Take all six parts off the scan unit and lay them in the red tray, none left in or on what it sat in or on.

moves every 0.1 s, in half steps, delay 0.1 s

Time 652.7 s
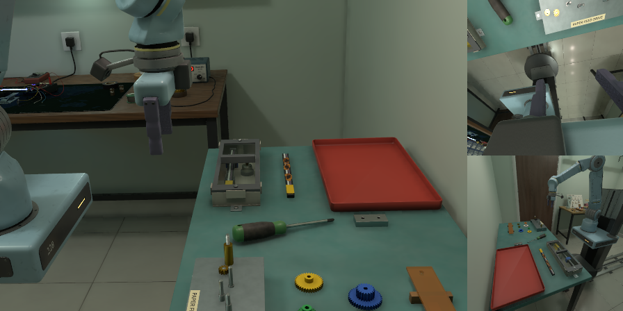C522 R473562426500600500497500400072e411476466

hold
B505500500
B517500500
B533500500
B544500500
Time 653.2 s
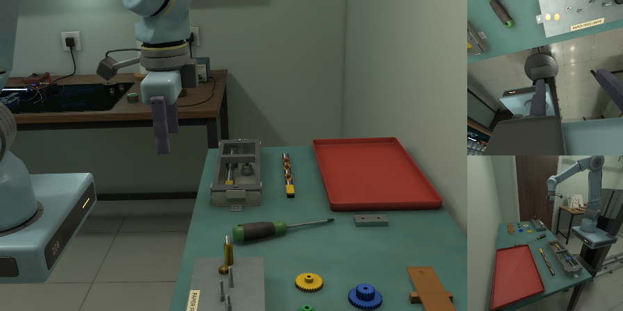C522 R477562426500600500497500400072e414476466

B548500500
B544500500
B533500500
B516500500
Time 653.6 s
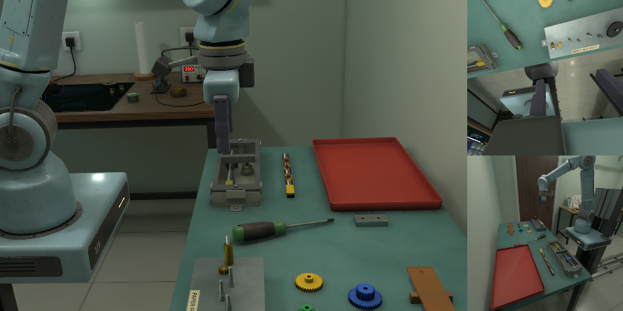C522 R497562425500600500497500400072e434476465

hold
hold
hold
hold
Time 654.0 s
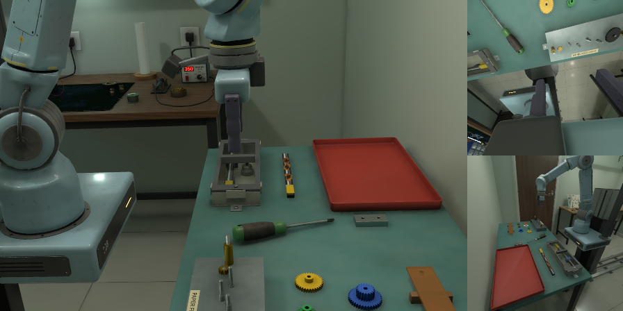C522 R499562425500600500497500400072e438476465

hold
R500512520500536500460
R497524539500574500460
R497530553500586500460
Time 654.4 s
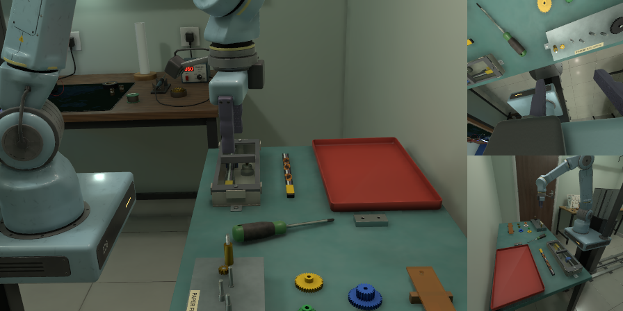C522 R499564428500600500478500402065e437476466

R498532555500586500462
R498534557500584500500
R496534560500586500500
R496534560500588500500e508508547
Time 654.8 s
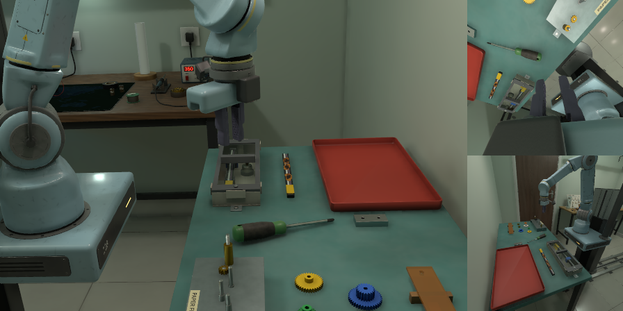C522 R498571440500600500424500435021e438476472

R497536562500590500500e512512555
R495538566500594500500e513514561
R496538568500598500500
R496540570500602500500
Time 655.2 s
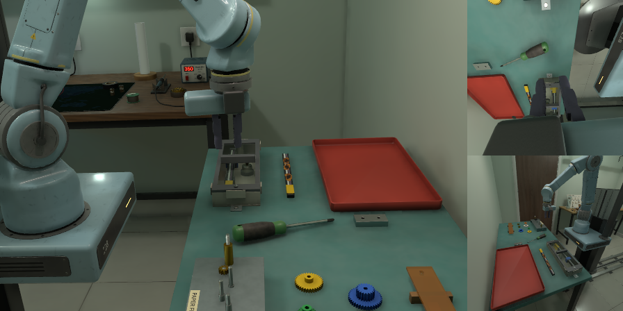C522 R497579454500600500400500498021e440478483

R496544572500604500500
R494544572500606500500
R496546570500606498500
R496548568502606498500e511564610
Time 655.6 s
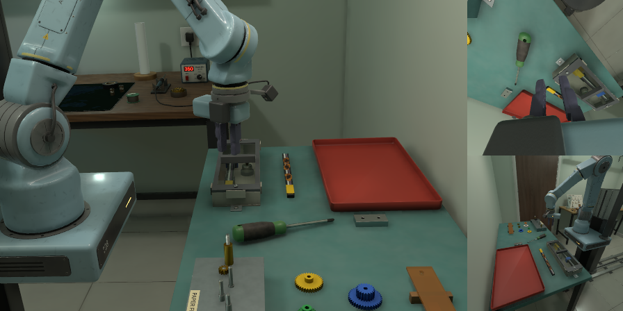C522 R496588469500600499428500570021e443485502

R495552566502604498500e509574610
R497556562500604500500
R497560549502604500500
R498562535502604498500
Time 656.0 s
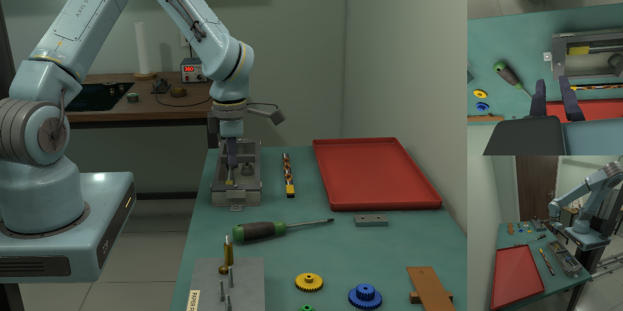C522 R495600483500600500499500600021e445501526

R500550520500582498500
R499528508500540500500
R498510502
hold
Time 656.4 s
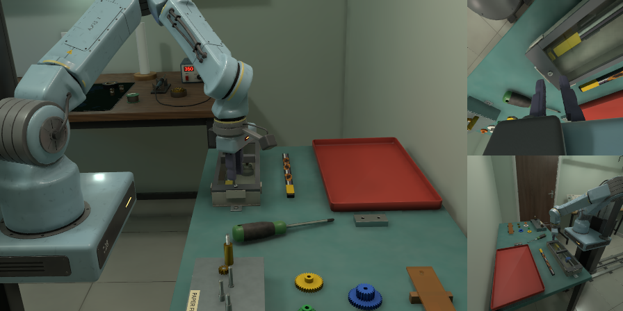C522 R495609487500600500545500589021e448517539

R500500500
hold
hold
R502518500
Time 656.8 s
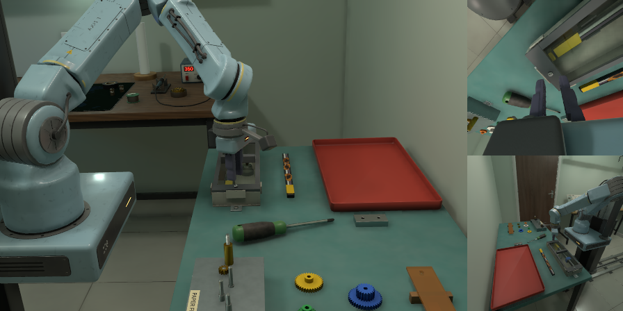C522 R495609487500600500545500590021e448517539

R504534499
R504530499
R502514500
hold
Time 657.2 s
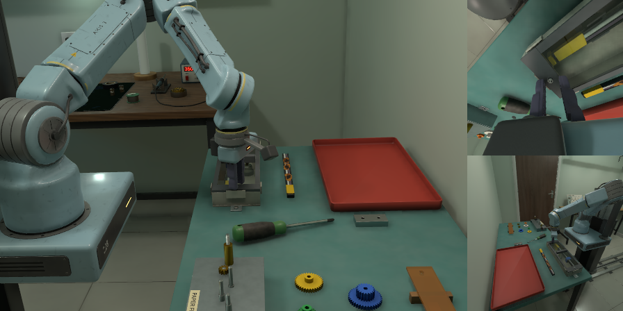C522 R496614487500600500545500590021e451520540

hold
hold
R502500502
R505500505500500500479
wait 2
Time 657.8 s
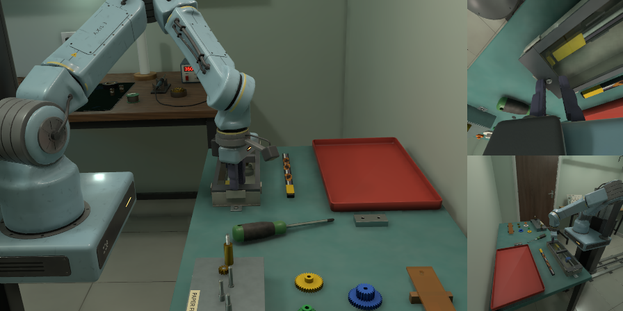C522 R496615487500600500545500590021e451521540

hold
hold
hold
hold
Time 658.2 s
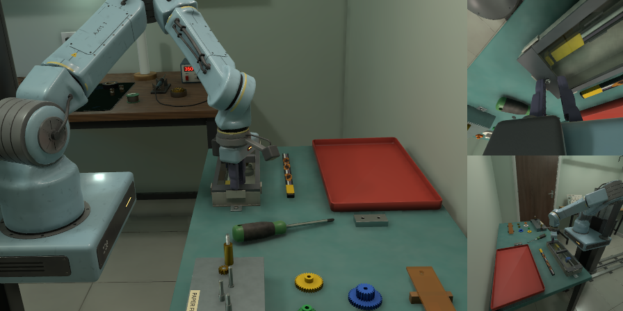C522 R496615487500600500544500590014e451521540

hold
hold
hold
R500502498500492500500
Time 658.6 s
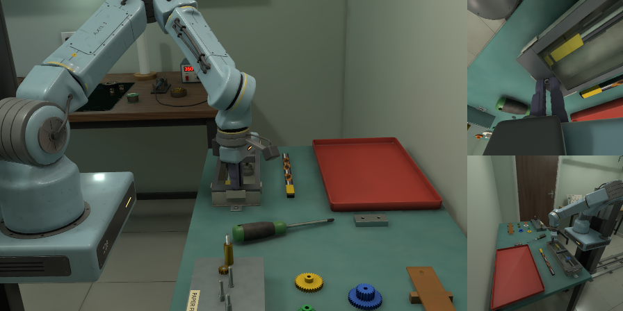C522 R497615488500600500544500590007e451521540

R502502500500450500500
R504502499498406500500
R504502499498384500500
R504502497500382502500
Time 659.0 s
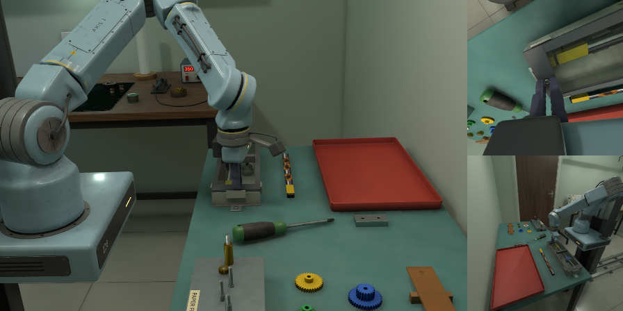C522 R497615488500600500510500600007e452516536

R504502497500382502500
R504502497498380502500
R504502497498380500500
R504502497498380500500
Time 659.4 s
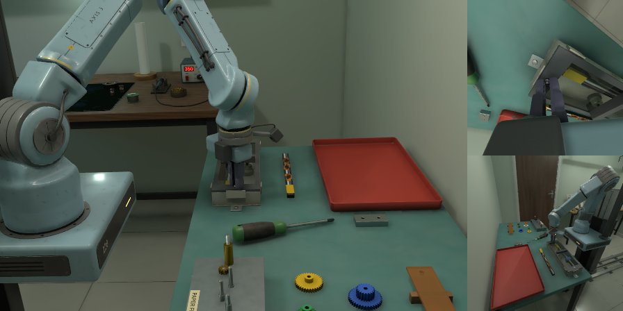C522 R498614489500600501429499571007e454505525

R504502497498380500500
R506502497498382500500
R506504497498382500500
R506504497500380498500e513480449
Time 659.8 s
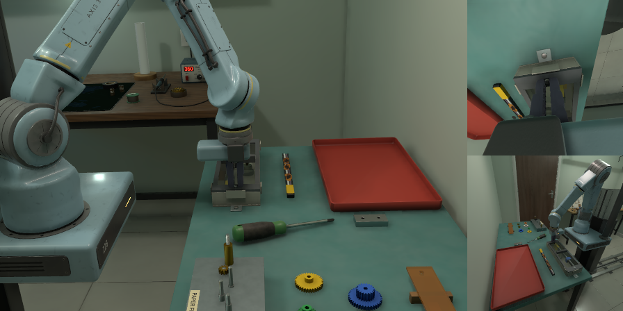C522 R497614490499600501401500489007e456497512

R506504497500378498500
R506504497498380498500
R506504497500382498500
R508504497500380498500
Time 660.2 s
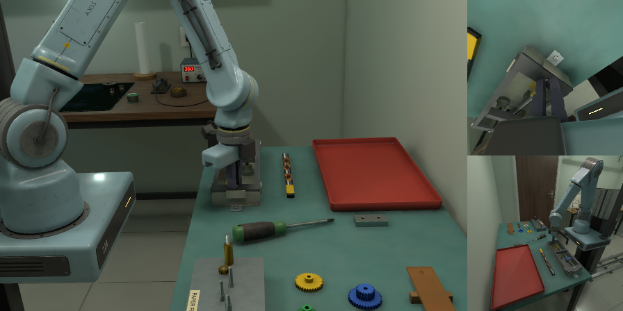C522 R496614490499600500446500416007e458493502

R508504497500378498500
R508504497502380498500
R508504499502378498500
R508504499501380496500
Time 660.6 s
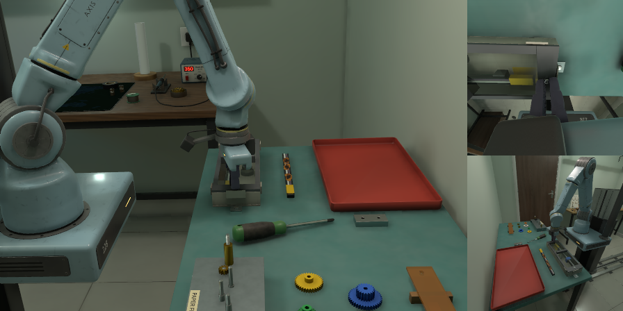C522 R495614489498600500532501405007e460490491

R506504499502382498500
R506504499502380498500
R506504499502380498500e511502461
R506504501504380499500
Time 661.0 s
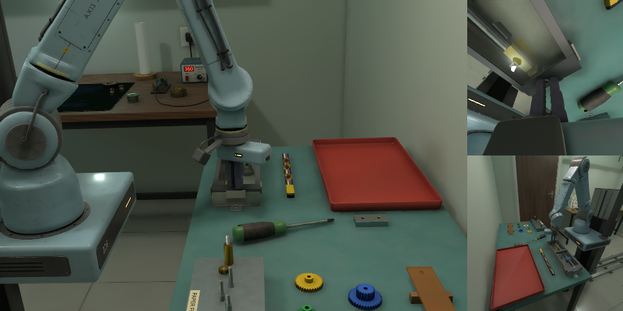C522 R495614488499600499594500465007e462489482

R506504501502380500500
R506504501502380500500
R504504501502380500500e514506463
R504504501502380502500
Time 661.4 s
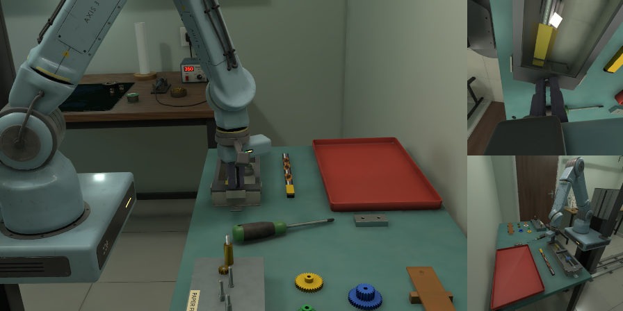C522 R496614487500600499586501551007e464490473

R504504501502382502500
R504504501502388502500
R502504500502430500500
R500504500502474500500
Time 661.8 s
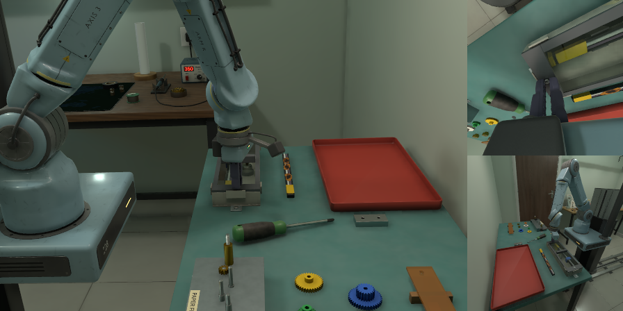C522 R497614487500600500516500599007e466491465

R500506500500496502500
hold
hold
R500504498500502500510
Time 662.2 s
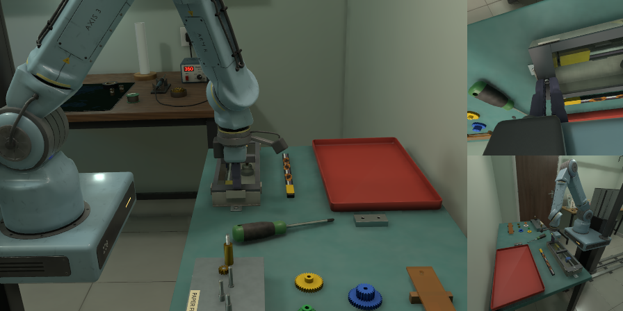C522 R497614488500600500504500600007e467491463

hold
hold
R500506500
R500504500500508500500
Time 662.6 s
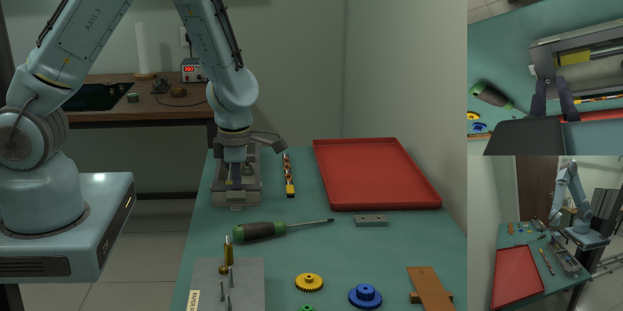C522 R497614487500600500504500600017e467491463

R497504496500550500500
R493502495500596500500
R491502497500618502500e488492545
R492502503500622500500e489494551
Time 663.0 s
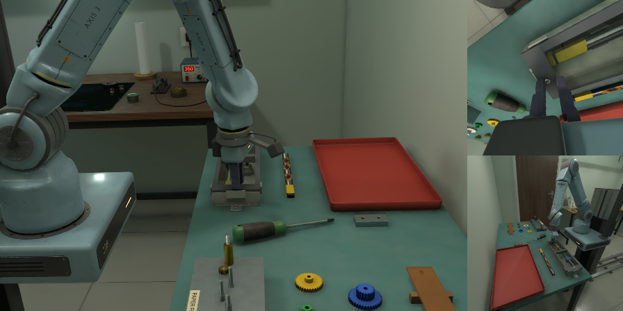C522 R497614487500600500538499593017e466490466

R495500507498620500500e488494547
R495500507498620500500
R497500507500618500500
R499500508500618500500
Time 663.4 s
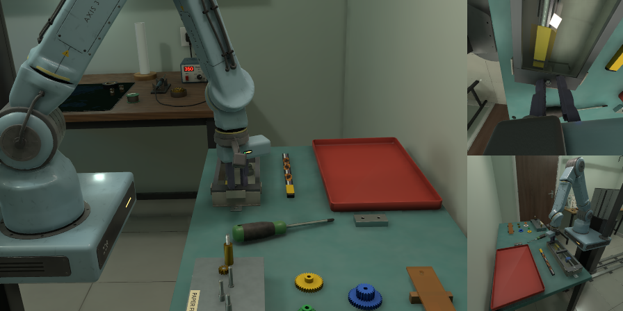C522 R495614488500600500596500527017e463489476

R503500508500618500500
R503500508498620500500
R505500505498618500500
R507500507500618500500
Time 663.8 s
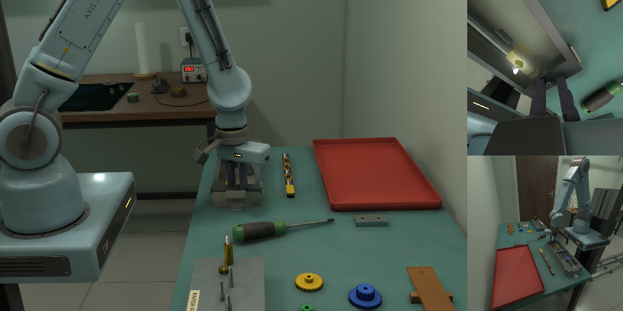C522 R496614490500600500581500441017e461489484

R509500505500618498500e491508550
R508502501500618500500e491512552
R508502501500618500500e493514550
R508500497500618500500
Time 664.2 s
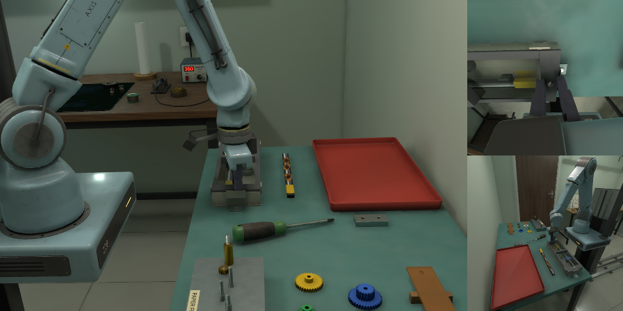C522 R497614491500600500505500400017e459491495

R506500497500618500500
R507502495500618500500
R507500493500616500500
R505500493500618500500
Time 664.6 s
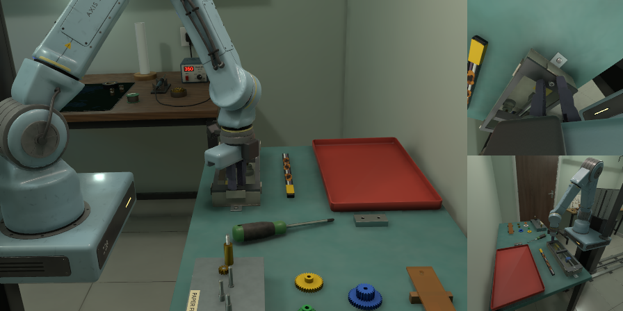C522 R499614490500600500426500433017e458495505

R501500492500618500500
R499500492500618500500
R499500492500618500500e490536559
R497502492500618500500
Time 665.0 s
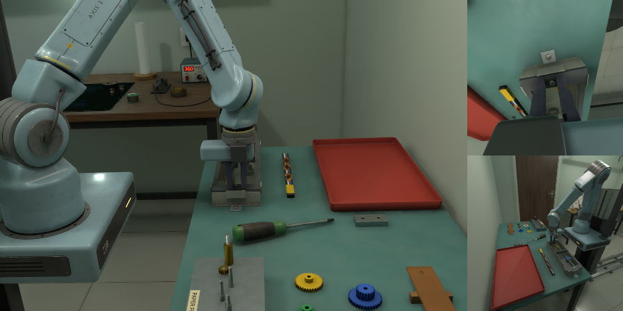C522 R499614488500600500401500516017e456500516

R495502493500618498500
R493500493500618498500
R493500495500618500500
R491500497500618500500
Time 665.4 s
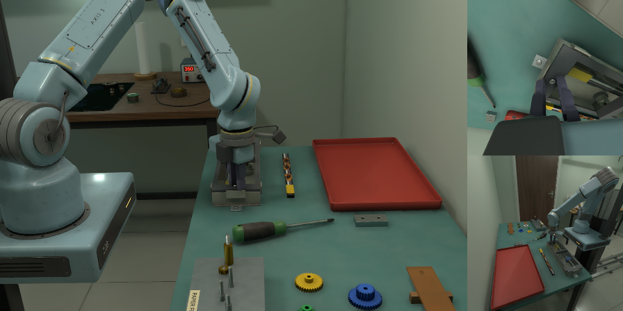C522 R498614487500600500451500587017e454509528

R492502503500616500500
R495502507500608498483
R499502506500570498500
R498500502500526500500
